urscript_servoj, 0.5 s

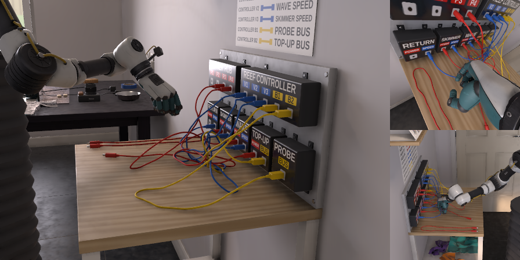R joints -9 41 105 4 -87 105, 372 -512 100, 24 5 -97, 1 -100 -5, 12, tips 17 28 107, 17 66 108, 6 44 74, -10 40 66, -21 39 60. Torso joints 454. Base. Camera -513 -1307 373, 76 59 -26, 62 -79 1
servoj([-0.1560, 0.7126, 1.8379, 0.0732, -1.5118, 1.8306])
rq_move(223)
set_thumb([0.017, 0.028, 0.107])
set_index([0.017, 0.066, 0.108])
set_middle([0.006, 0.044, 0.074])
set_ring([-0.010, 0.040, 0.066])
set_little([-0.021, 0.039, 0.060])
set_torso([0.454])
set_base([0.000, 0.000, 0.0000])

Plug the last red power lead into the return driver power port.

servoj([-0.1932, 0.9024, 1.7901, 0.6034, -1.1608, 1.2003])
rq_move(221)
set_thumb([0.017, 0.027, 0.107])
set_index([0.017, 0.067, 0.108])
set_base([0.000, 0.000, 0.0001])
